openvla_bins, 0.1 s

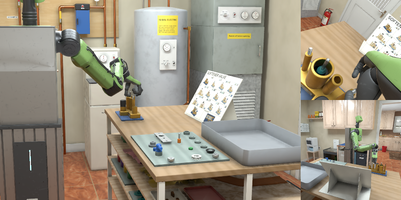R -99 -17 2598, -1 98 18, 92 -6 38, 19, tips 16 22 106, 17 70 108, 6 44 74, -10 40 66. Base. Camera 1401, 0 -98 -18

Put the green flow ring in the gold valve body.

128 128 128 128 128 128 51 128 128 128 128 128 128 128 128 127 128 128 128 128 128 128
